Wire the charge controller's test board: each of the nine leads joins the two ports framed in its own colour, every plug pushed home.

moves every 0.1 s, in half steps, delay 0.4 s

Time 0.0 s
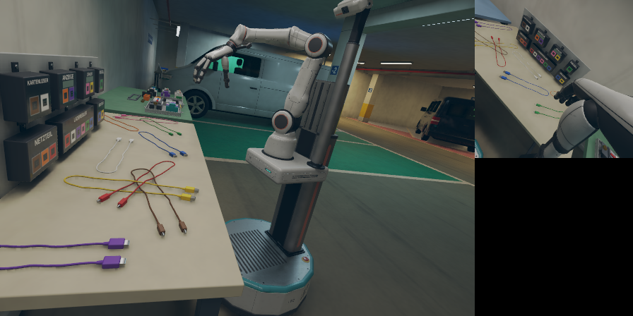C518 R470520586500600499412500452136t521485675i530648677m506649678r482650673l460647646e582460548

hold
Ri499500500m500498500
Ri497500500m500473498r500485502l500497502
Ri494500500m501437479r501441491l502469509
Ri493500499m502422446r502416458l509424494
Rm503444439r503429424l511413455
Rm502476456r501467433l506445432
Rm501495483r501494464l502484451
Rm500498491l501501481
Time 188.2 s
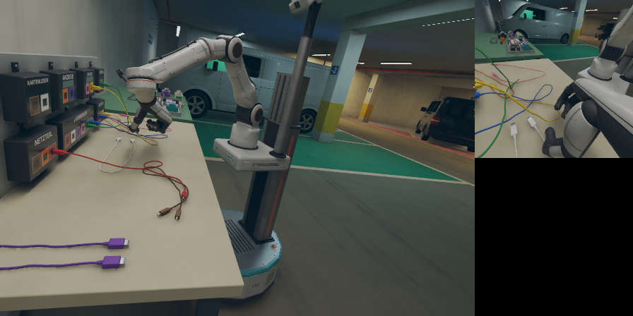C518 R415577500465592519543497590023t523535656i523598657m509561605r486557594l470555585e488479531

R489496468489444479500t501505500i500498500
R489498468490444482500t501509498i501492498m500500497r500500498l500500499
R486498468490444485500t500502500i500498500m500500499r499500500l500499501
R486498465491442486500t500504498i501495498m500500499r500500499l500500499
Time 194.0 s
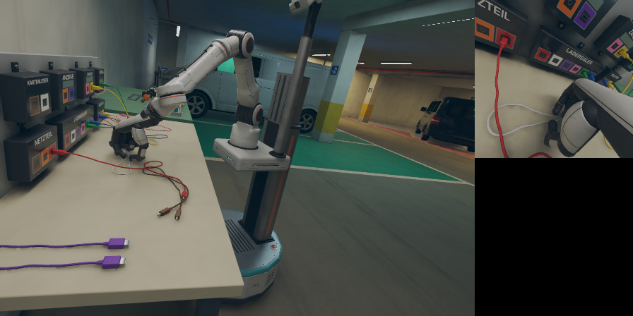C518 R417595462500600499404500528002t524548654i526582656m509561606r486557594l470556585e496474532

Rt500504500i500496501
Rt500504500
Rt500504500i500496501
Rt500505500i500496500
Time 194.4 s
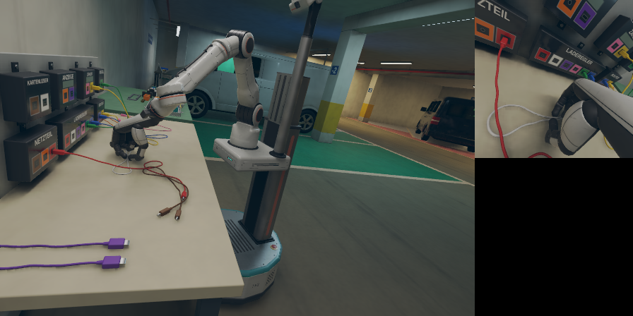C518 R417595462500600499404500528000t524552654i526578656m509561606r486557594l470556585e496474532

Rt500501499i500500501
Rt500504498i500497499m500501498r500500499l500500499
Rt500507496i501494497m500500495r500500496l500500496
Rt501509496i502492496l501500496
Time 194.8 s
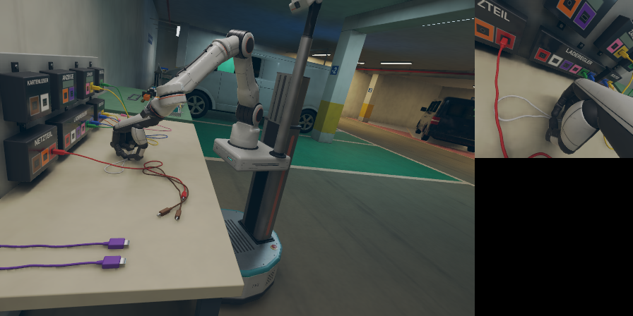C518 R417595462500600499404500528000t524554655i526576657m509561606r486557594l470556585e496474532

Rm500500495r500500496l501501496
R502498504m500500495r500500496l501501496
R502488504r500500496
R500476503m500500496r500501496l500501497
R499466501m500500496r500501496l500501497
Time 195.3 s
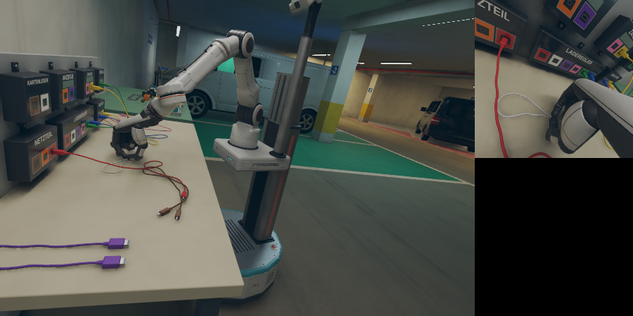C518 R417595462500600499404501528000t525555655i527576656m509562602r486557591l470556581e496474532

R500472503m500500496r499501496l500501497
Rm500500496r499501496l500501497
R500496503m500501496l500501497
Rr500502498
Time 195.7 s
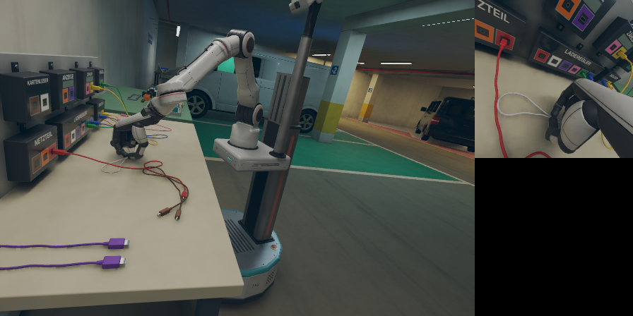C518 R417592462501600500404501528000t525555655i527576656m509562596r486557585l470557577e497473533

Rm500502498r500502498
R510482515501498501500
R528456537501494501500r499502499
R544446550500492500500
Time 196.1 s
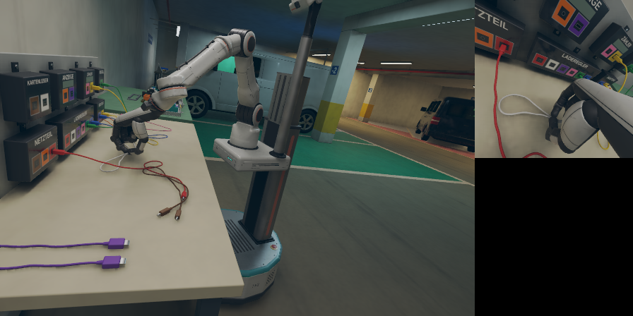C518 R417589463501600500404501528000t525555655i527576656m509562590r486558581l469559573e497473534

R551460548499492499500
R555474544500492500500
R556478542501494499500
R558482538501494499500
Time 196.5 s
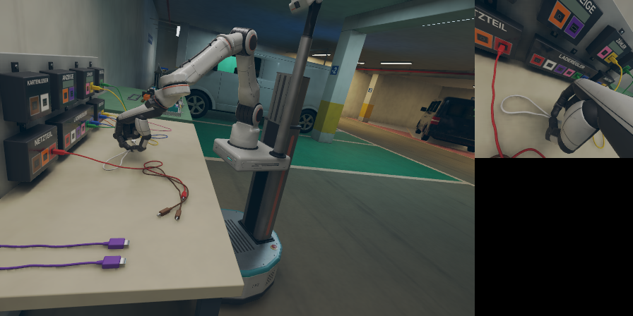C518 R419585466500600500404500526000t525555655i527576656m509564589r486560580l469559572e500470538

R560492532501492499500
R567498528501492499500
R567498528501494499500
R567500522501494499500
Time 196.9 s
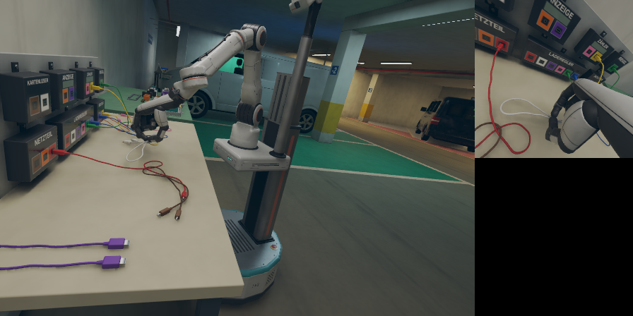C518 R433578476500600499402500520000t525555655i527576656m509564589r485561580l469559572e512462555

R570504511500492497500
R572506505501490496500
R572506505503490497500
R569506496501490499500
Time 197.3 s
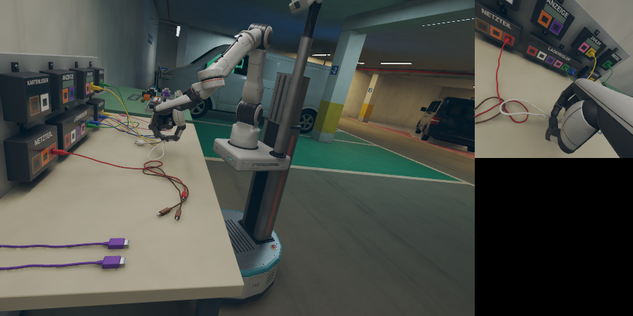C518 R447577482499600500401499515000t525555655i527576657m509564589r485561580l469559572e519459564

R562504481500492497500
R556506470500492497500
R553506467500490497500
R547506465500490497500
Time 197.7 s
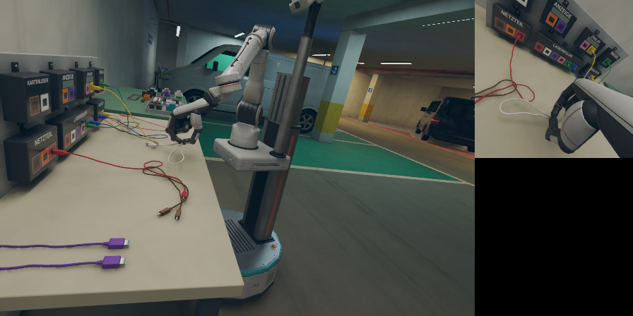C518 R461578484499600500400499509000t525555655i527576657m509564589r485561580l469559572e521459569

R536504459500492497500
R527506454500494497500
R523504453500494497500
R520506453499492499500
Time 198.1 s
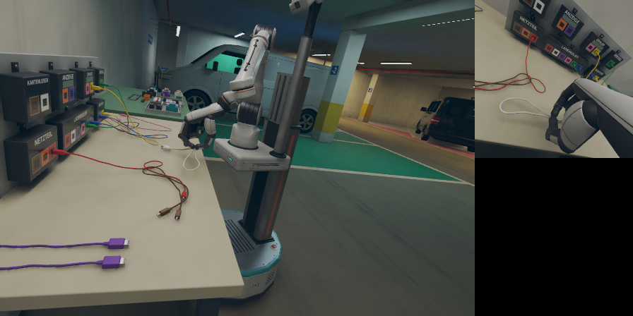C518 R473579478499600500400499502000t525555655i527576657m509564589r485561580l469559572e522459568

R514508453499492499500
R508510453499492499500
R507510452499492499500
R506520459
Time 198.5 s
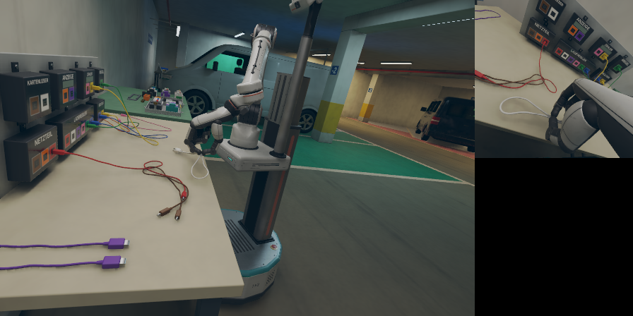C518 R480581468500600501400500497000t525555655i527576657m509564589r485561580l469559572e522460560

R505540472497498500500
R501548490
R499538504
R496520510t500505497i500495497m500500501r500500501l500500501
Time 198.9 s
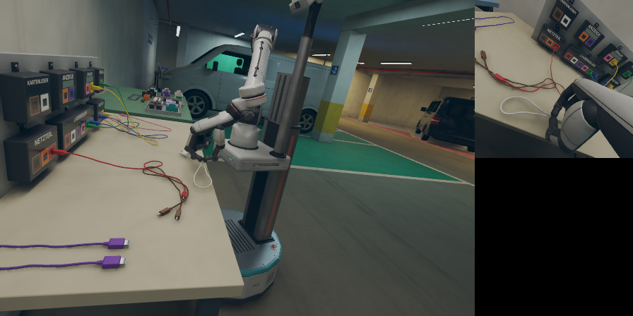C518 R483583457500600501400500491000t526555655i527576657m509564589r485561580l469559572e521462551

Rt499494499i499507499m500498507r500498506l501498503
Rt498482501i497519500m499501510r500496512l501498506
Rt498479500i497523500m499498513r500498507l501497510
hold
